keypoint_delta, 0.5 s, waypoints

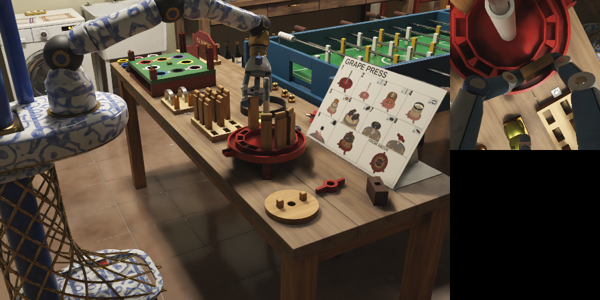R 81 549 1445, -8 86 -50, -85 20 48, 85, tips 0 -9 146, 34 17 155, -91 53 133. Base. Camera 707, -2 45 89, 100 4 0

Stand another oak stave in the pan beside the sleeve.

R500501500505499497495501503t500489498i514508500m517490512 B500500500
